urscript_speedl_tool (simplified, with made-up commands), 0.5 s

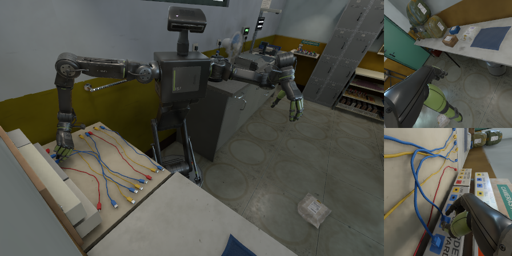R -612 703 614, -42 71 -57, 81 0 -59, 8, tips 16 32 123, 16 65 125, 6 46 63, -11 43 55, -22 42 50. L 446 372 678, 0 100 0, -39 0 92, 96, tips 15 12 123, 21 -106 124, 4 -106 125, -13 -107 122, -28 -104 102. Base. Camera 763, 5 59 80, 100 -9 0

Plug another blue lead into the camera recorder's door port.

right: speedl(in_tool([0.058, -0.037, -0.117, 0.29, 0.01, 0.31]), a=5)
right: rq_move(224)
right: set_thumb([-0.002, -0.008, 0.001])
right: set_index([0.000, 0.003, 0.000])
right: set_middle([0.000, -0.005, 0.013])
right: set_ring([-0.001, -0.005, 0.015])
right: set_little([0.000, -0.004, 0.009])
left: speedl(in_tool([-0.002, 0.001, 0.000, 0.00, 0.00, 0.00]), a=5)
left: rq_move(0)
left: set_thumb([0.000, 0.000, 0.000])
left: set_index([0.000, 0.000, 0.000])
left: set_middle([0.000, 0.000, 0.000])
left: set_ring([0.000, 0.000, 0.000])
left: set_little([0.000, 0.000, 0.000])
set_base([0.000, 0.000, 0.000])
